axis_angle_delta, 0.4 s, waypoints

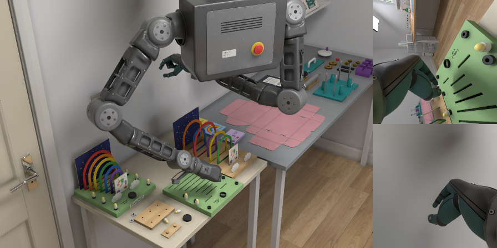R 377 131 403, 51 60 -61, 62 24 75, 11, tips 15 29 124, 15 65 126, 6 44 74, -10 40 66. L -5 58 77, 57 -47 -68, 69 72 8, 2, tips 16 -34 124, 16 -58 125, 6 -45 63, -10 -43 57. Base. Camera -1454 685 1244, 82 -29 -50, -35 -94 -3

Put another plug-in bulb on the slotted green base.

right position: 0.0 0.0 0.0; rotation: 0.03 -0.55 -0.83 0.1; gripper: 1.1; thumb: 0.0 0.0 0.0; index: 0.0 0.0 0.0; middle: 0.0 0.0 0.0; ring: 0.0 0.0 -0.1
left position: -1.2 -6.9 -0.7; rotation: -0.40 -0.43 0.81 30.8; gripper: 0.0; thumb: 0.1 -0.9 -0.3; index: 0.1 0.8 -0.3; middle: 0.0 0.0 0.1; ring: 0.0 0.0 0.0
base: 0.0 0.0 0.0
